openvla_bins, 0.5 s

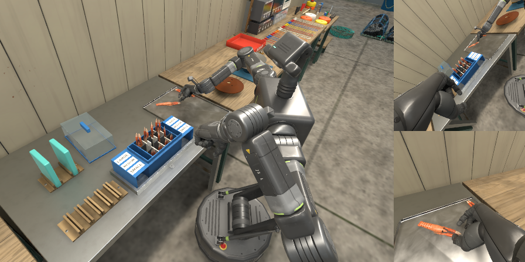R -105 -208 1458, -66 63 41, -22 -68 70, 11, tips 15 28 124, 15 65 125, 7 44 74, -10 40 66, -21 39 59. L 46 57 703, -7 73 68, 57 59 -57, 9, tips 15 -30 124, 16 -65 126, 6 -43 74, -10 -40 66, -21 -40 59. Base. Camera 1753, 7 -73 -68

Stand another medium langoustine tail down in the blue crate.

126 146 147 128 126 127 29 128 128 128 128 128 128 128 128 128 128 128 128 128 128 128 128 128 128 128 128 128 25 128 128 128 128 128 128 128 128 128 128 128 128 128 128 128 128 128 128
